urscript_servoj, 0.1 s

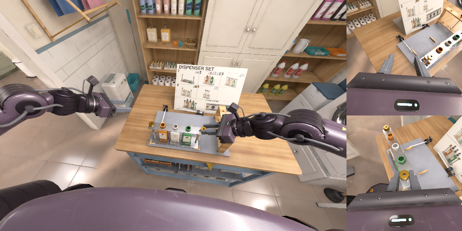R joints 109 77 -122 133 -30 8 -104, 408 -94 1077, 25 72 -65, 94 -33 -1, 23. L joints 114 105 -110 131 -47 8 -100, 454 275 1124, 58 -50 -64, -65 -76 0, 50. Torso joints 808. Base. Camera 128 10 1512, 61 8 -79, 13 -99 0
servoj([1.8995, 1.3385, -2.1212, 2.3281, -0.5152, 0.1430, -1.8235]) # right
rq_move(201) # right
servoj([1.9860, 1.8258, -1.9242, 2.2919, -0.8174, 0.1360, -1.7427]) # left
rq_move(139) # left
set_torso([0.808])
set_base([0.000, 0.000, 0.0000])

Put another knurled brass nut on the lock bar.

servoj([1.8735, 1.2763, -2.1163, 2.2934, -0.4719, 0.1150, -1.8035]) # right
rq_move(255) # right
servoj([1.9868, 1.8333, -1.9212, 2.2984, -0.8205, 0.1368, -1.7438]) # left
set_base([0.000, 0.000, -0.0003])
